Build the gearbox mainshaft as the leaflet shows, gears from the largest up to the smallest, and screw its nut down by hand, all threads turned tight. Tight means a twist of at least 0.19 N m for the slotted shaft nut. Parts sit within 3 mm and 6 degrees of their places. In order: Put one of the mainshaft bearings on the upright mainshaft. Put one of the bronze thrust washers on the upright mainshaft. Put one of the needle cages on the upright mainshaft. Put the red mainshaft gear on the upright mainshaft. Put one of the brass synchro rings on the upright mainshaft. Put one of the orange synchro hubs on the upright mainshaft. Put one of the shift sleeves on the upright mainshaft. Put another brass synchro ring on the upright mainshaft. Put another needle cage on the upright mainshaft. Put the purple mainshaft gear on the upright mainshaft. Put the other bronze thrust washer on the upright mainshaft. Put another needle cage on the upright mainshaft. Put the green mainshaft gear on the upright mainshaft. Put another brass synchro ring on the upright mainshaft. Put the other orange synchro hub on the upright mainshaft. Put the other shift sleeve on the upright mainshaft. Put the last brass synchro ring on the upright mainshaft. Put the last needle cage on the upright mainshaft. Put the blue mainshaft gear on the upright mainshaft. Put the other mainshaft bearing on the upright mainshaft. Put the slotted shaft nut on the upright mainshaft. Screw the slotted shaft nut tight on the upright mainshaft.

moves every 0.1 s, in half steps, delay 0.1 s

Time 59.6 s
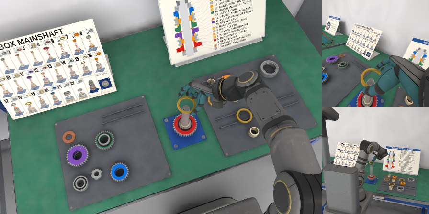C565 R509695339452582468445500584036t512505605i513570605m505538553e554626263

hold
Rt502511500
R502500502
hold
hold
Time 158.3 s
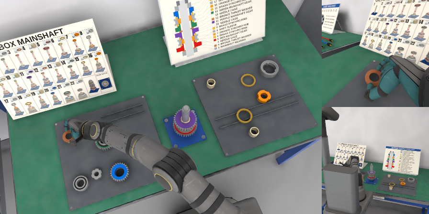C565 R401744332443577469453500588027t513512591i514566592m505537554e499675285

R588440506500498500500
R606438507
R616440508500496500500
R620440506
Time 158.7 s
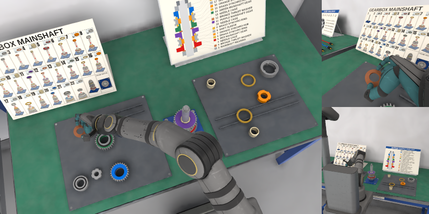C565 R417733333443577470453500588028t513512591i514566592m505538552e513661291

R622440508498496500500
R622440508498494500500
R620442508
R620442508500494500500
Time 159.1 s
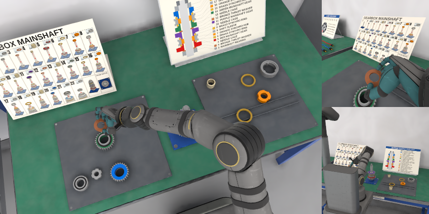C565 R438722334444576468451500587028t513512591i514566592m505538552e534649292

R620440508
R620440508498496500500
R620442508498496500500
R620442508498496500500e545454436
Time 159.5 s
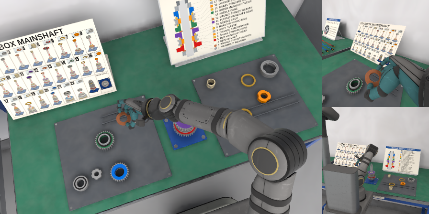C565 R457713335444577468449499586028t513512591i514566592m505538552e550640285

R620442510498496500500
R620442510498496500500
R622444510498496500500
R624454510498496500500
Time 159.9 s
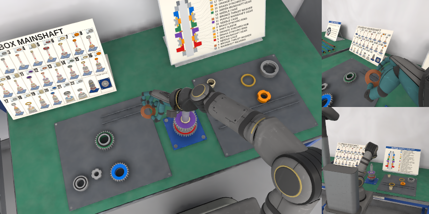C565 R481701337445577466447500585027t513512591i514566592m505538552e557632273

R624468510500496500500
R614484510
R596498507
R566504505498498500500
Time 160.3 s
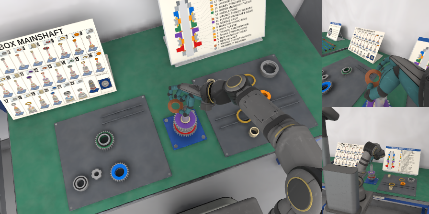C565 R502696338446577466446499584027t513512591i514566592m505538552e561629265

R536502504
hold
hold
R500500500
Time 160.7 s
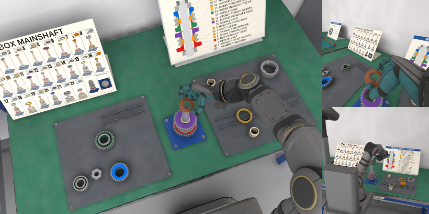C565 R509697338446576465445500584028t513512591i514566592m505538552e563629265

hold
R498502500502500494500
R496504500509500486500
R496510498511500485500
R496518498
